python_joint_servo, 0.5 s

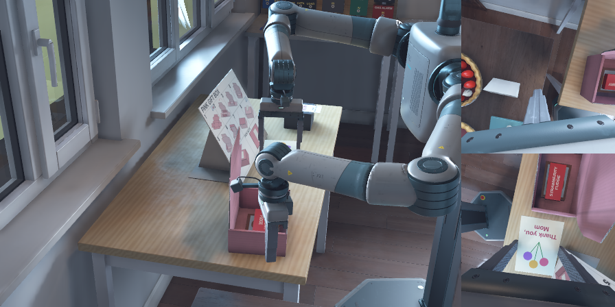R joints 97 26 -105 117 91 -77 8, 503 -73 166, -1 -1 -100, 99 -14 -1, 104. L joints 75 65 -81 99 83 -87 40, 577 452 132, 0 0 -100, 9 -100 0, 0. Torso joints 709. Base. Camera 710 1653 1000, -3 -90 -44, -100 3 0
right.servo_j([1.695, 0.454, -1.837, 2.037, 1.582, -1.340, 0.136])
right.gripper.move(0.104)
left.servo_j([1.314, 1.130, -1.411, 1.734, 1.449, -1.513, 0.693])
left.gripper.move(0.000)
torso.move(0.709)
base.move(0.000, 0.000, 0.000)

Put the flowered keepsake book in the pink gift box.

right.servo_j([1.616, 0.119, -1.819, 1.678, 1.587, -1.324, 0.121])
right.gripper.move(0.094)
left.servo_j([1.315, 1.132, -1.410, 1.737, 1.450, -1.515, 0.694])
left.gripper.move(0.004)
